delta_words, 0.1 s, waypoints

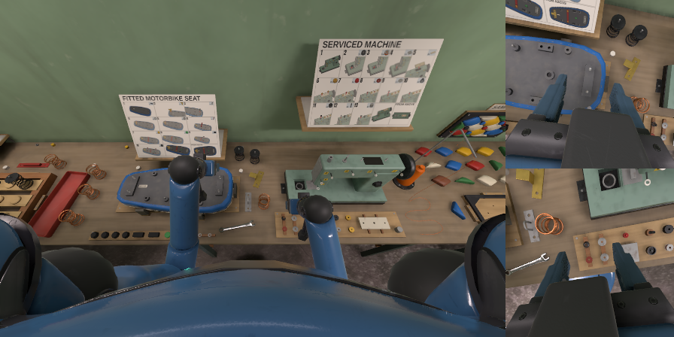R 170 677 258, 0 92 40, 100 0 0, 64. L -169 585 372, 1 83 56, 100 0 -2, 64. Base. Head 0 58. Camera 897, 0 85 53, 100 0 0

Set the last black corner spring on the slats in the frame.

R down 32 L left 1 down 31 near 1 B500500500 E501499
